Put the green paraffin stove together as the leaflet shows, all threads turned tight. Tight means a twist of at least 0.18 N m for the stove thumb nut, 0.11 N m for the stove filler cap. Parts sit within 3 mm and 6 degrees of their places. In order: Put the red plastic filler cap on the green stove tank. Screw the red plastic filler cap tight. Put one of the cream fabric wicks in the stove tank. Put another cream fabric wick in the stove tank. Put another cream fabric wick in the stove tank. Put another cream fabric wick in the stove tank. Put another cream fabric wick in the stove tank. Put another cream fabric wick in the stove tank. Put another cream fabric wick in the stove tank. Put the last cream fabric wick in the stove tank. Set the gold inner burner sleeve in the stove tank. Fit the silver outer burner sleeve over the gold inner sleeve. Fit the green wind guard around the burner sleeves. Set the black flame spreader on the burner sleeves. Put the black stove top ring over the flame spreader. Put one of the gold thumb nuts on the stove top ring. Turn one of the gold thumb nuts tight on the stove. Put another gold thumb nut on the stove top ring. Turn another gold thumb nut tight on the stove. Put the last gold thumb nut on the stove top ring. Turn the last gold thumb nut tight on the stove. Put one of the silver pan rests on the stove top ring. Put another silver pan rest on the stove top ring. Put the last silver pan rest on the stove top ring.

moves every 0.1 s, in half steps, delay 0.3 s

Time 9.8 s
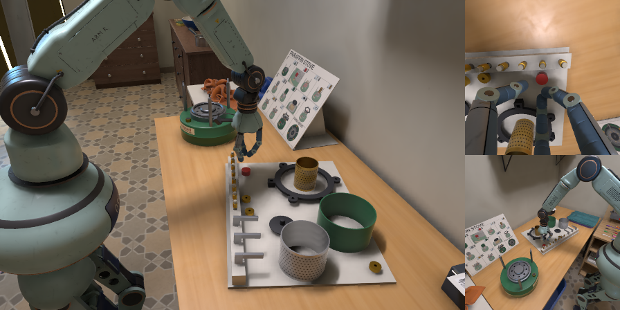C532 R510641476500600500553500585016t500467647i507502647m493503647e462511448

R500524497t500505500
R500540497t500505500
R501550499t500505500
R500550500t500505500
R499542499t500505500
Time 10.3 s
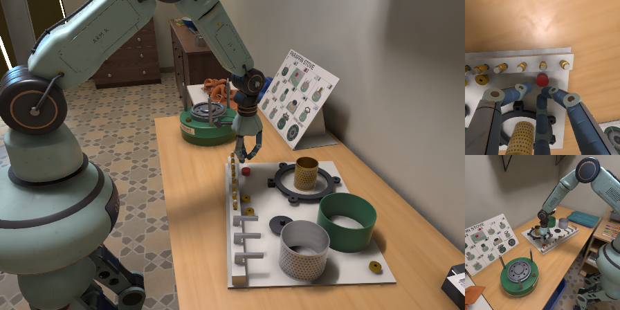C532 R510645476500600500553501585011t500474647i507502647m493503647e464514449

R504526504t500505500
R514510514t500505500
R520508520t500505500m503501500
R520508520t500505500
R516500515t500506497i492499496m508499496
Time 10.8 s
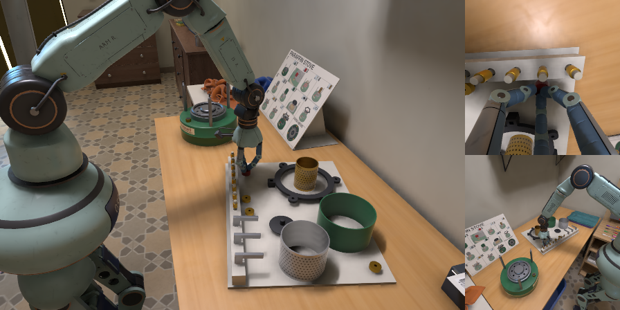C532 R512653477500600500553500585004t500482647i506500646m494500646e467520451

R509484508
R503472503t500506497i490497495m509497495
R500464500i489497495m510497495
R500474500t500501502i497502501m502501501
R500488500t500502501m502501500
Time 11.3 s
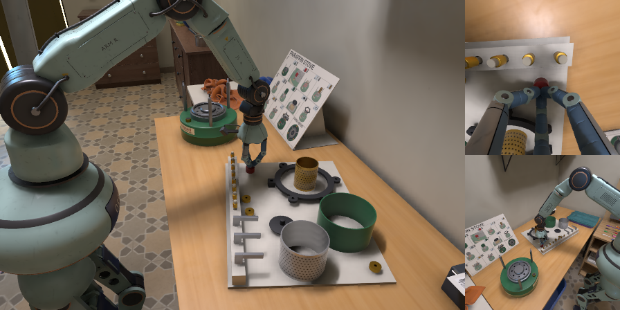C532 R515650480500600500553500585000t500487645i506500646m495501646e467520452

Rt500503501i497501500
Rt500505500
Rt500505500
R500496500500498500500t500491500i510507499m490507499
R500488500500494500500t500483499i519512498m482511499
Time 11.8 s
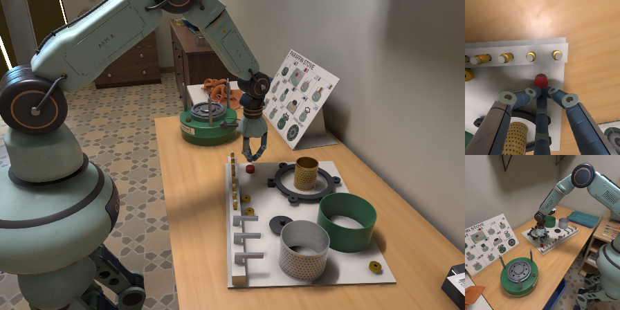C532 R515647480500600500553500585000t500490647i506502648m493503648e466518451

R500484500500492500500t500481499
R500484500500492500500m488507500
R500488500t500495500i505503500
R500494500500498500500
hold
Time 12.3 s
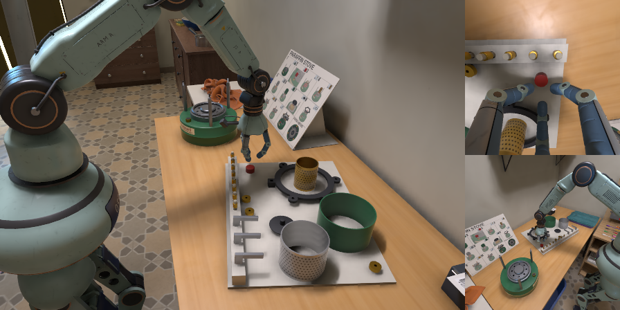C532 R515644480500600500549500587035t500474646i522513646m478512647e465516451

hold
R497516497
R494532494
R496546496
R497554497
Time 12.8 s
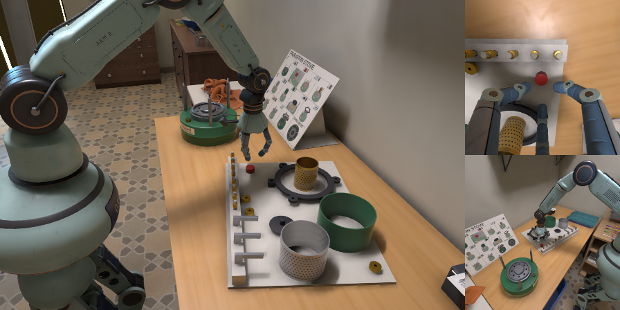C532 R515644480500600500547500588041t500471647i525514646m475514647e465516451

R499548499
R500534500
R500518500
hold
hold
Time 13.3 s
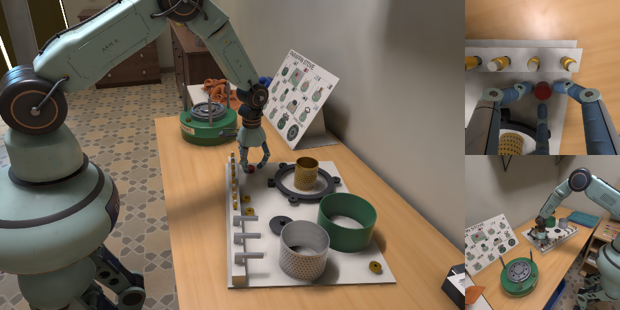C532 R514656479500600500547500588041t500471647i525514646m475514647e469524453

Rt500505500i496498500m505497500
hold
Rt500505500i496498500m505497500
Rt500505500i496497500m505497500
Rt500505500i496497500
Rt500503499i497498499m504498498
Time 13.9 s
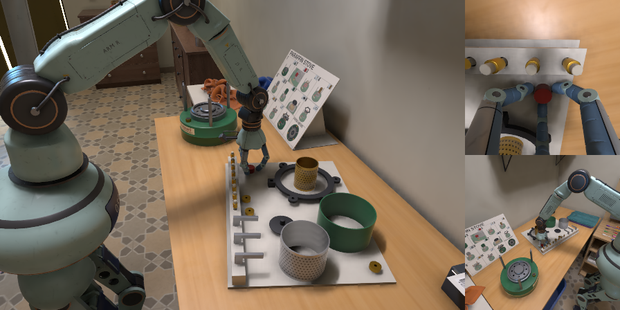C532 R514657479500600500547500588032t500476647i521513646m479512647e469524453

Rt500512494i485491492m516491491
Rt500520490i475486485m525486484
hold
Rt500519490i476486485m524486485
Rm523486485
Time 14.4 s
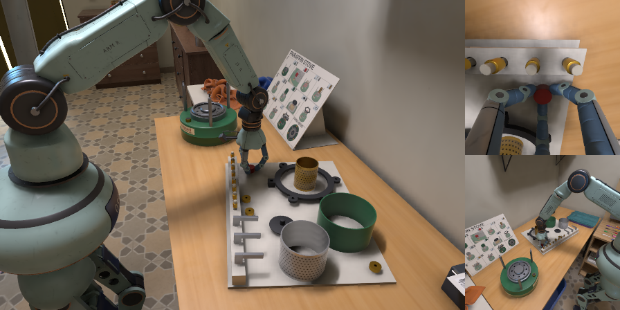C532 R514657479500600500547500588023t500480646i518510646m484509645e469524453

Rt500518491i477487486m523487486
Rm522487486
hold
R500496500
R500478500
R500458500
R499432501
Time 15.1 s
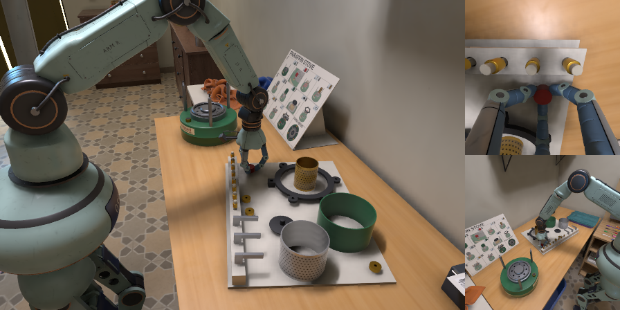C532 R514657479500600500547500588023t500481646i518510646m484509645e469524453

R497416503500498500500
R490402510500492500500
R480404517500484500500
R471406530500474500500
R459416541499466501500
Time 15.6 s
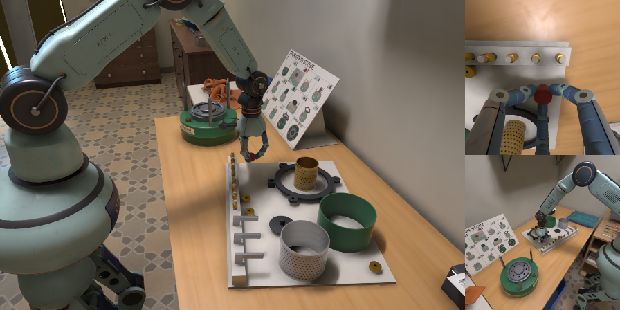C532 R513640479500600500546500589023t500481646i518510646m484509645e462511449

R449428551499458501500
R442438558499452501500
R435446563501446501500
R434452564501444501500
R434454567500444500500
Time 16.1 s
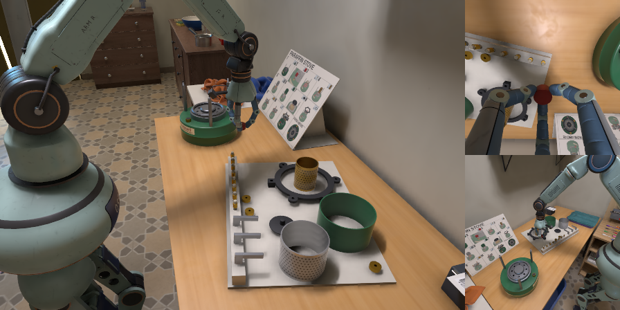C532 R503617490501600500517500599023t500481646i518510646m484509645e448498450

R435456566499446501500
R434456567499444501500
R434456567501444501500
R435456566501446501500
R433454566500444500500
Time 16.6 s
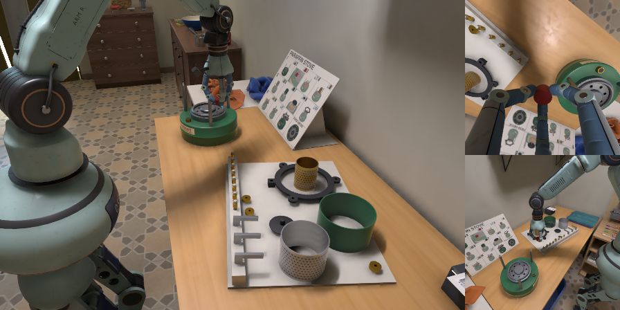C532 R485604508500600499465501594023t500481646i518510646m484509645e436493454

R434456564500446500500
R435456566501446501500m521486487
R438460563500448503500
R445468556499454501500
R464496537500468500500
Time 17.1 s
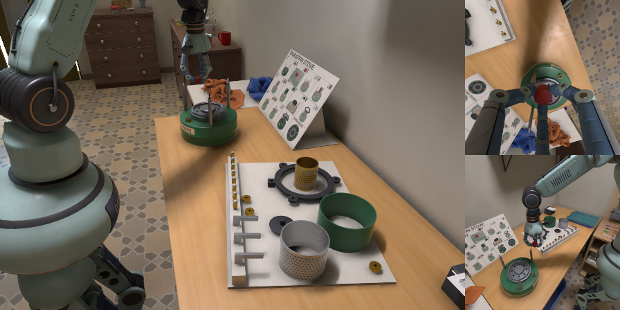C532 R468592527501600500423501564023t500481646i518510646m484509645e428492459

R482518519501484501500
R494518506501494501500
hold
hold
R500500500
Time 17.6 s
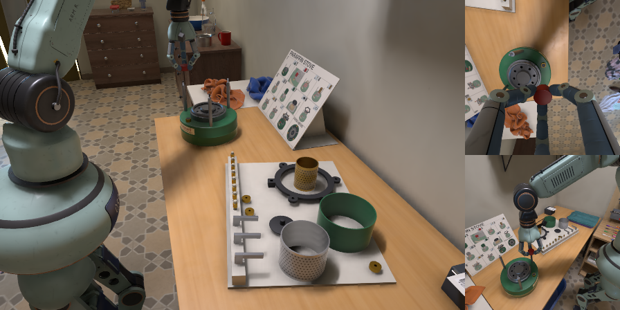C532 R457589537500600500407500537023t500481646i517510645m483509646e425494464

R500504500
R500518500
R500534500
R500554500
R500568500
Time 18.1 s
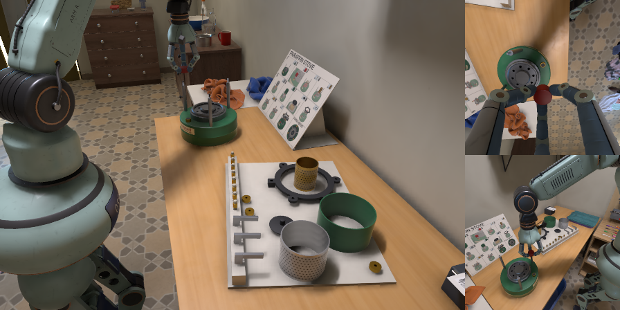C532 R457591537500600500407500537023t500481646i517510645m483509646e425494464

R500582497
R500584497t500517491i478486486m522488487
R500580497
R500570500
R500554500
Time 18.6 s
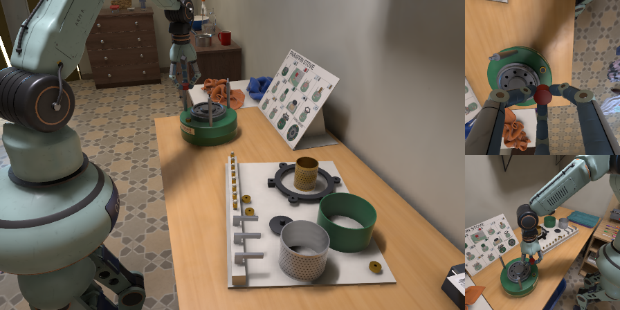C532 R457610537500600500407500537023t500481646i517510645m483509646e428500470

R500536500
R500518497
hold
R500500500
hold
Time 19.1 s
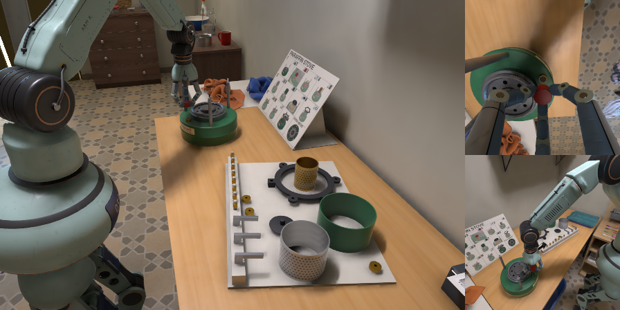C532 R457623537500600500407500537023t500481645i518510646m484509646e430505475

R500504500
R500516500
R500530500
R500542500
R500544500
R499538499
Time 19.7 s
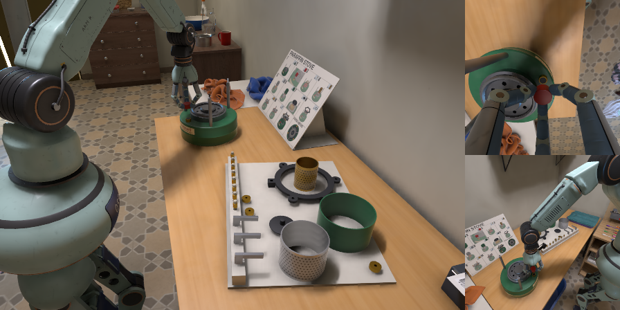C532 R457625537500600500407500537023t500481645i518510646m484509646e431506475

R499530499i477486485m521486487
R500524500
R500518500
R500510500
R500504500t500519490i477486485m523487486
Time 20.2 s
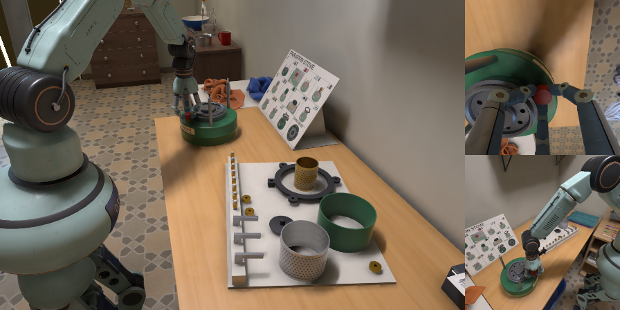C532 R457636536500600500407500537023t500481645i517510645m484509646e433512479

Rt500520490i476485484m524486485
hold
Rt500515493i481488489m519489490
Rt500505498i493496497m507496497
Rt500499500i501500500m499500500
Rt500497500i503501500m497501500
Rt500497500i503502500m497502500
Rm498501500
Ri500501500
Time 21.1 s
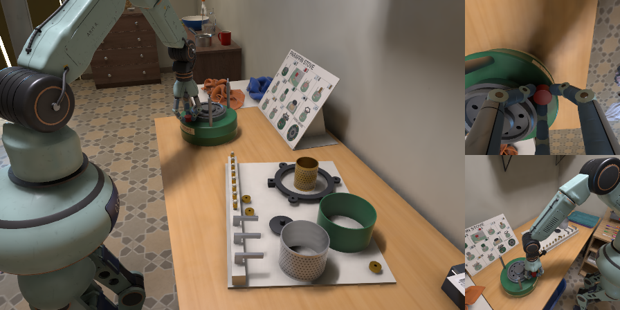C532 R457637536500600500407500537027t500479646i519511646m482510646e433513480

Rt500498500i501501500m498502500
R500498500t500498501i501501501
R500490500t500498501i502501501m498502501
R499480499
R499476499t500499500
R499478499m499500500
R500484500
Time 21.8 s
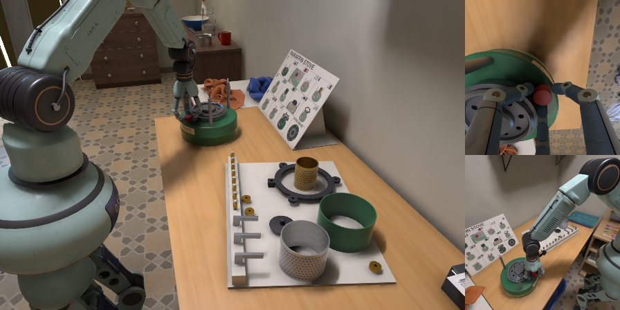C532 R457636536500600500407500537035t500475646i522513646m478513646e432512479

hold
hold
hold
R500502500499468499500t500511500i490494500m511494500
R500500500499436499500
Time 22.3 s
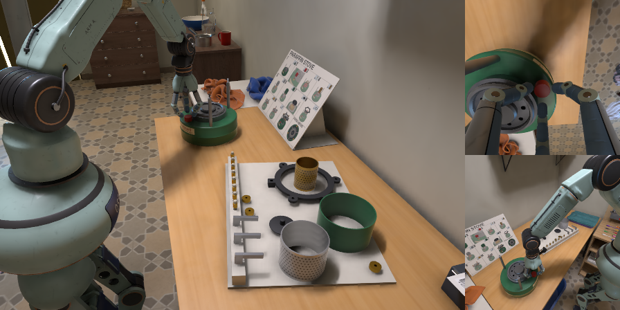C532 R457632536500600500407500537036t500474646i522513646m477513647e432510478

R500500500500424500500t500512500i490494500m511494500
R500500500500428500500t500504498i494496497m506497497
R501500499500456500500t500514493i483490489m517490489
Rt500504498i494496497m507496497
R500500500t500512495i486492492m515491492
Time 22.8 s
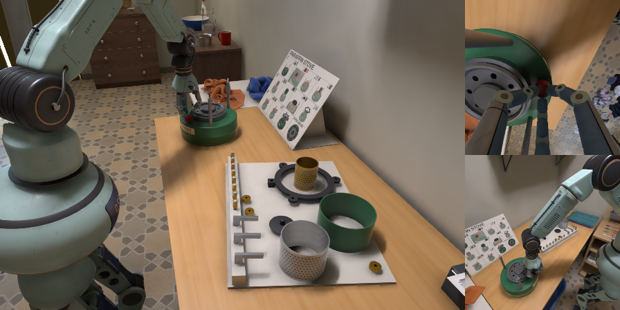C532 R457632536500600500401500487012t500486646i512507646m488507646e432510478

Rt500513494i484491490m517491489
Rt500497503i504503504m495503503
R500502500t500497501i502502502m498501501
R500508500t500496502i505503503m495503503
R500514500500508500500
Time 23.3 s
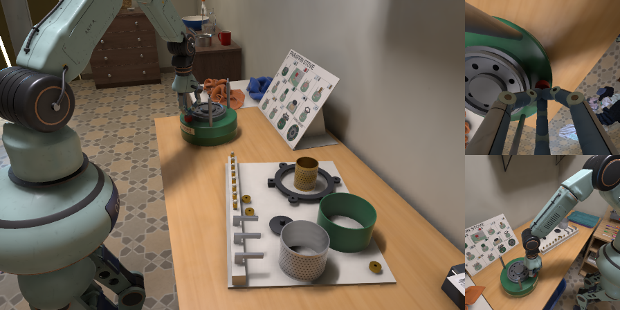C532 R457632536500600500402500480000t500492644i506503644m494503644e432510478

R500512500500546500500i502501501
R500512500500588500500i502501502
R500512500499606501500t500498502m497502502
R500512500499612501500t500497502i502502502
R500512500500614500500t500497502i503502502m496503502
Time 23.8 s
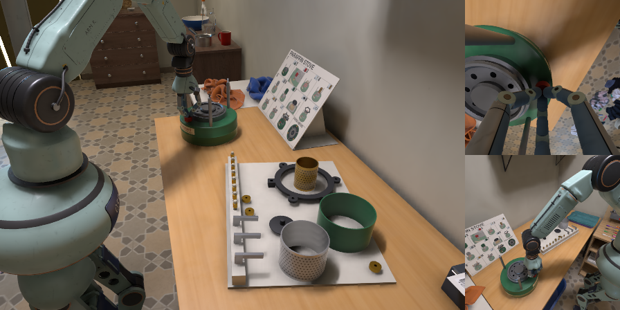C532 R457633536501600500401501513004t500490645i509505645m492505645e432510478

R500512500500610500500
R500512500500612500500t500496502m496503502
R500512500500614500500t500496503i504503503m496503503
R500512500500614500500t500495503m495503503
R500512500501612501500
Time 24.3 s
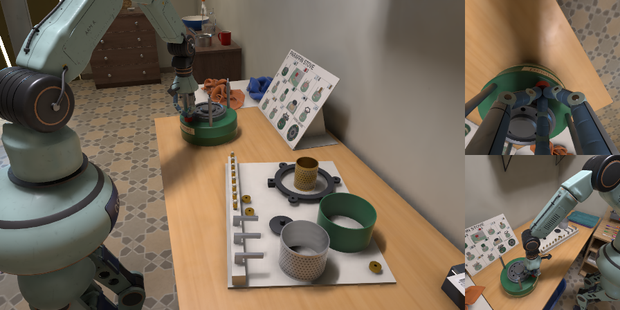C532 R457633536500600500461501592004t500490646i509505646m491505646e432511478

R500512500501610501500t500494503i505503503
R500514500500614500500m495503503
R500514500500612500500i505504503m494503503
R500512500500604500500t500493503
R500504500500566500500i505504503
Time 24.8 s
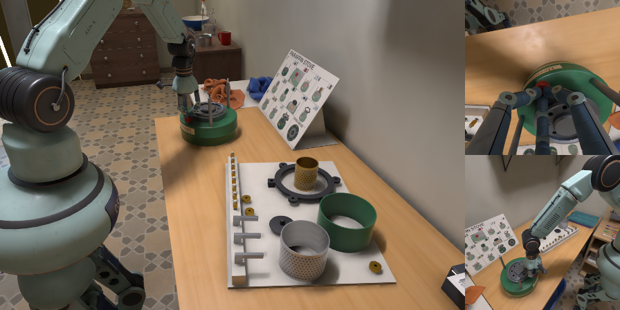C532 R457633536500600500551500586005t500490646i509505646m491506646e432511478

R500498500500518500500i505505503
R500498500500460500500t500494502i505504502m495502502
R500498500500414500500t500502499
R500500500500394500500t500504498i502501500m501499499
R500500500500390500500t500505498i498498499m504498498
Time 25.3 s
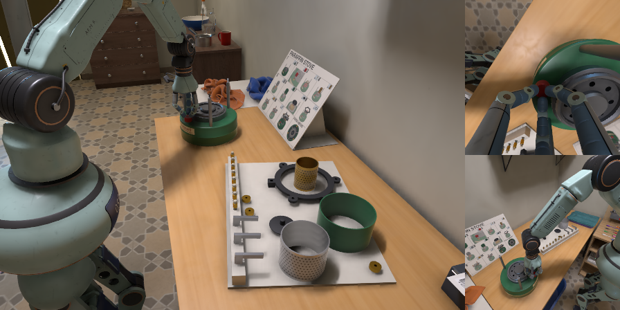C532 R457633536500600500584500554016t500483649i512508648m486508649e432510478

R500500500500388500500i496497498
R500500500499388499500
R500500500499390499500
R500500500499390501500
R500500500499390501500
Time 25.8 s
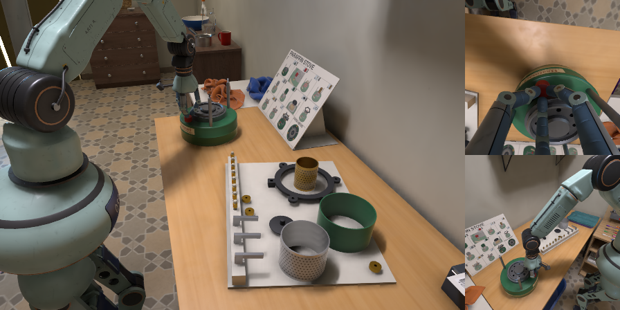C532 R457632536500600500497500600010t500488647i511507647m489506647e432510478

R500500500500388500500
R499500501500390500500
R499500499500390500500
R500502500500388500500
R500500500500396500500
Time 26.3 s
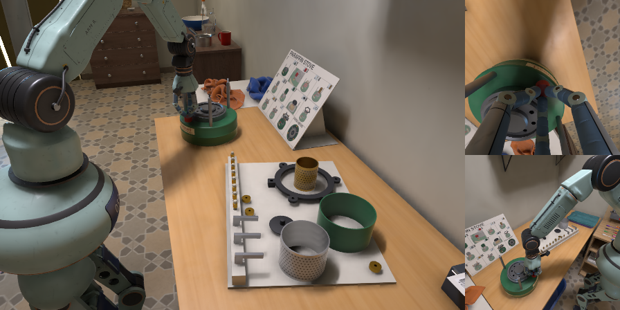C532 R457632536500600500412500548009t500488647i511507647m489506647e432510478

R500500500500436500500
R500500500500478500500
hold
hold
R500510500
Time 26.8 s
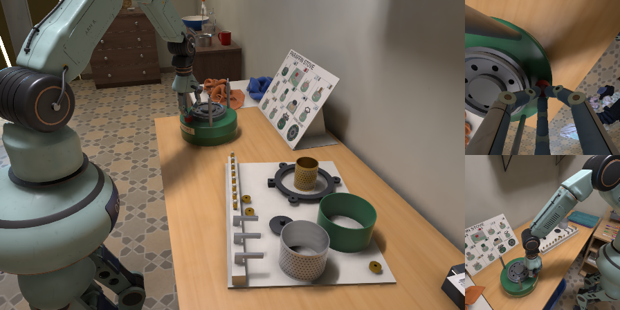C532 R457632536500600500402500480009t500488647i511507647m489506647e432510478

R500516500500508500500
R500514500500546500500
R500514500500588500500
R500514500500610500500
R500514500500612500500i499499500m500499500
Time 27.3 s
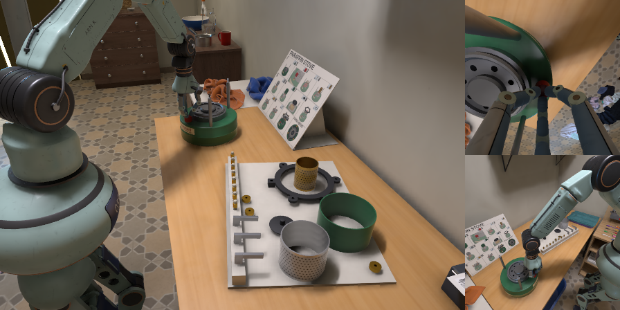C532 R457633536500600500400500493008t500488647i511506647m489506647e432511478

R500514500500612500500
R500514500499612501500t500499500
R500514500499612501500
R500514500500612500500
R500514497500614500500
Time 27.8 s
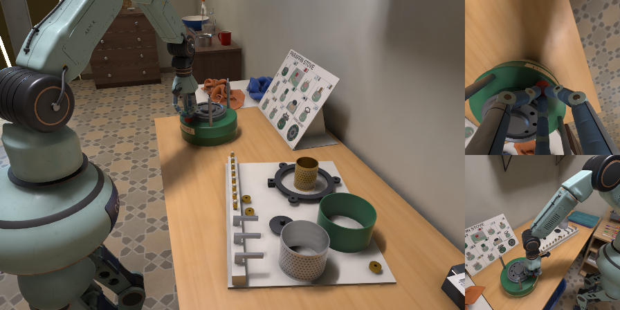C532 R457633536500600500443500582008t500488647i511506646m489506647e432511478

R500514497500614500500
R500514497500614500500
R499514499500612500500
R499514499500612500500i498500500
R499512499499604501500
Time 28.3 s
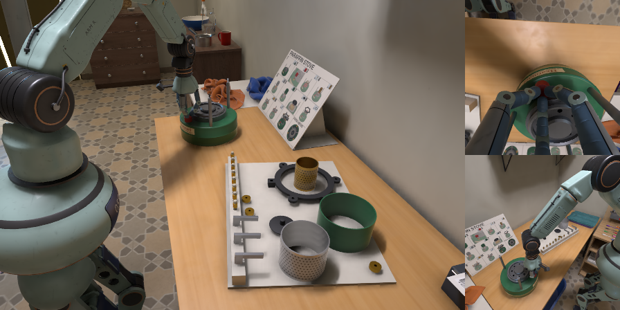C532 R457633536500600500533500595008t500488646i511506646m489506646e432511478

R499504499499566501500t500500501
R499496499500518500500
R500496500500458500500
R500496500500414500500i501500500
R500500500500396500500
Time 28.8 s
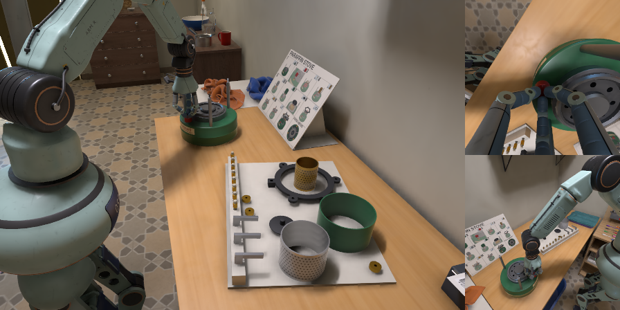C532 R457633536500600500590500543007t500488647i509506646m490506647e432510478

R500500500500390500500
R500500500500388500500t500500499
R500500500500390500500
R500500500500390500500
R500500500499388499500
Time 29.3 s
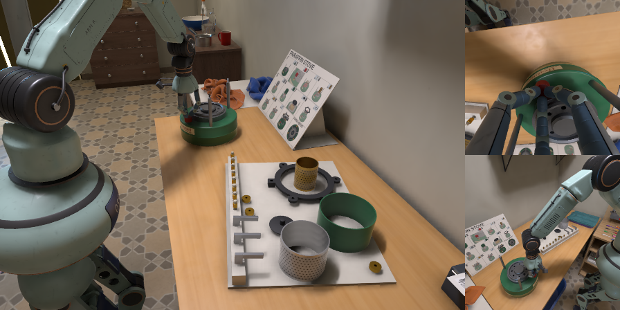C532 R457633536500600500518500598008t500488647i510506646m489506647e432510478

R500500500499390499500
R500502500499392501500
R500502500499390501500
R500500500500388500500
R500500500500388500500
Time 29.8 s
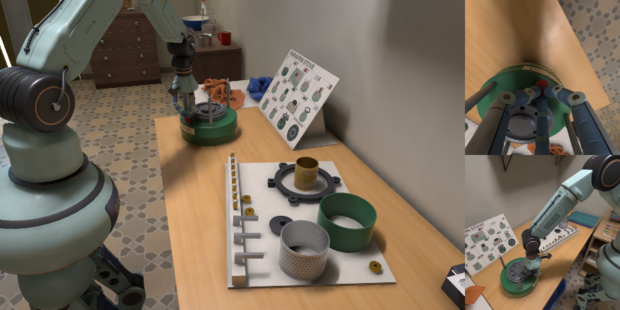C532 R457633536500600500424500565008t500488646i510506646m489506647e432510478

R500502500500398500500
R500508500500438500500
R500514500500484500500
R500512500500542500500
R500512500500588500500
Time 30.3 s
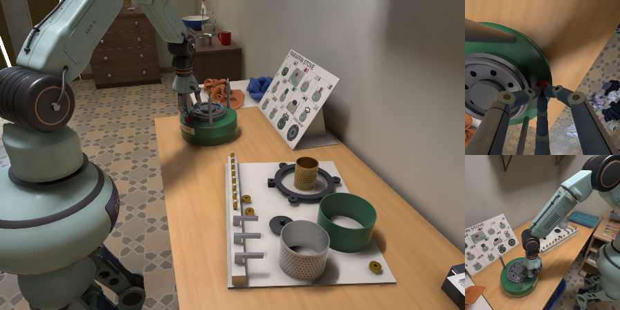C532 R457633536500600500402500481008t500488646i510506646m490506646e432511478

R500512500500608500500t500500501m500501501
R499512499500614500500t500502500i497499499m503499499
R499512499500612500500t500505497i493496496m507496496
R499512499499608501500t500508496i489494494m510494494
R497512500499566501500t500498501i502501501m497501501
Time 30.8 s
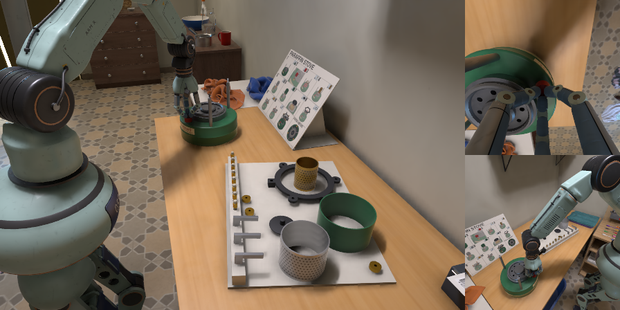C532 R457634536500600500414500551007t500488646i510506646m490506646e432511478

R499508501500526500500t500496503
Rt500495504
Ri503503502m496502502
R497510500500508500500t500494503i503503502m497502502
R497510500500546500500t500494503i503503502m497502502
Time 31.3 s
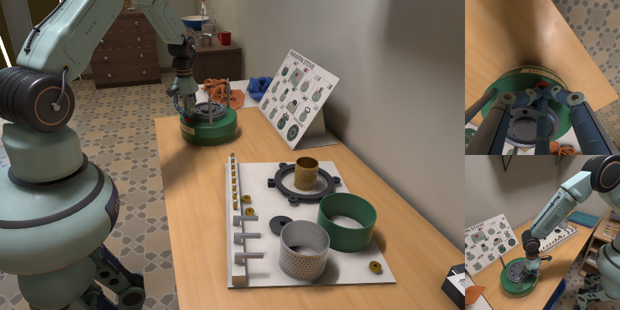C532 R457634536501600500450501586002t500491645i508504645m492505645e432511479

R500512500501588501500t500493503i504503502
R500512500501610501500i504503503m497503503
R499512499500614500500t500492504m496503503
R499512499500614500500i504503503
R499512499501614501500t500492504
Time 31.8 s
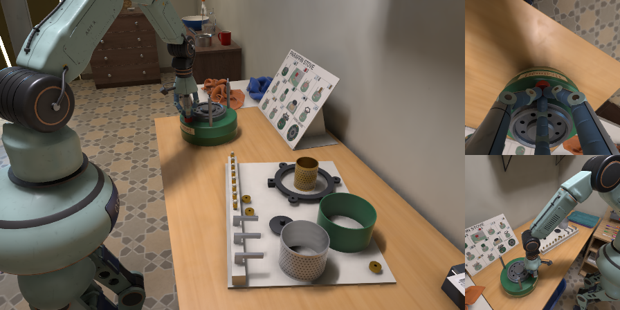C532 R457634536501600500501500600004t500490645i509505646m491505646e432511479

R500512500501612501500i505504503m495503503
R500512500500604500500t500491504
R499504501500566500500
R497498500500518500500t500491504
R499498499500460500500t500492503i504503502m496503502
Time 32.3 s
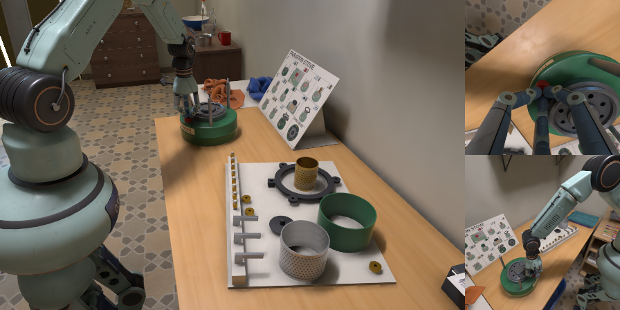C532 R457634536500600500586500551005t500490646i510505646m491505646e432511479

R500498500500414500500t500502499m497502501
R500500500499394501500t500506497i501501500m498501500
R500500500499390501500i498498498m501499499
R500500500500388500500t500504498i497497498m503498498
R500500500500390500500i497498498
